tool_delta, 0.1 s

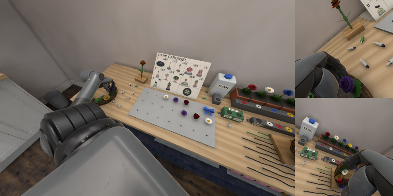R 552 229 35, 0 100 0, 71 0 71, 96, tips 17 -13 122, 29 106 123, 6 107 125, -18 107 121. L -300 570 578, 1 100 0, -42 0 -91, 35, tips 16 -22 123, 26 -73 125, 6 -74 124, -13 -42 57. Base. Head 45 50. Camera 649, 0 76 64, 100 0 0

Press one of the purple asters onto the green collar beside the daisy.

R500500500t500500500 L500500505500500500485t501486497i499507499m500507498r500500500 B500500500 E500500
